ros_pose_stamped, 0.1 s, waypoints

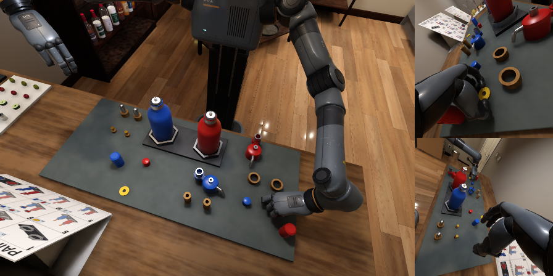R 532 -381 308, 0 0 -100, 51 86 0, 54, tips 17 11 124, 27 82 125, 6 82 125, -13 41 66. L 656 338 11, 0 0 -100, -27 96 0, 14, tips 17 -24 107, 26 -66 109, 6 -44 75, -13 -40 67. Base. Camera 910 147 704, -54 -13 -83, -28 96 4
right_pose: {position: {x: 0.5316, y: -0.3814, z: 0.3076}, orientation: {x: 0.263, y: 0.965, z: -0.001, w: 0.000}}
right_gripper: {position: 0.0543}
right_thumb: {thumb_x: 0.0167, thumb_y: 0.0112, thumb_z: 0.1237}
right_index: {index_x: 0.0268, index_y: 0.0821, index_z: 0.1246}
right_middle: {middle_x: 0.0056, middle_y: 0.0818, middle_z: 0.1246}
right_ring: {ring_x: -0.0132, ring_y: 0.0407, ring_z: 0.0663}
left_pose: {position: {x: 0.6557, y: 0.3380, z: 0.0107}, orientation: {x: -0.137, y: 0.991, z: -0.001, w: 0.001}}
left_gripper: {position: 0.0145}
left_thumb: {thumb_x: 0.0173, thumb_y: -0.0239, thumb_z: 0.1074}
left_index: {index_x: 0.0257, index_y: -0.0659, index_z: 0.1086}
left_middle: {middle_x: 0.0056, middle_y: -0.0439, middle_z: 0.0750}
left_ring: {ring_x: -0.0131, ring_y: -0.0404, ring_z: 0.0667}
base: {forward: 0.0000, left: 0.0000, turn_left: 0.000}

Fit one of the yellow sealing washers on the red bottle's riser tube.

right_pose: {position: {x: 0.5319, y: -0.3813, z: 0.3074}, orientation: {x: 0.266, y: 0.964, z: 0.002, w: -0.002}}
right_gripper: {position: 0.0545}
right_thumb: {thumb_x: 0.0168, thumb_y: 0.0109, thumb_z: 0.1236}
right_index: {index_x: 0.0268, index_y: 0.0828, index_z: 0.1246}
right_ring: {ring_x: -0.0133, ring_y: 0.0406, ring_z: 0.0664}
left_pose: {position: {x: 0.6559, y: 0.3378, z: 0.0100}, orientation: {x: -0.137, y: 0.991, z: -0.001, w: 0.001}}
left_gripper: {position: 0.0110}
left_thumb: {thumb_x: 0.0172, thumb_y: -0.0265, thumb_z: 0.1065}
left_index: {index_x: 0.0256, index_y: -0.0624, index_z: 0.1080}
left_middle: {middle_x: 0.0056, middle_y: -0.0439, middle_z: 0.0725}
left_ring: {ring_x: -0.0131, ring_y: -0.0404, ring_z: 0.0642}
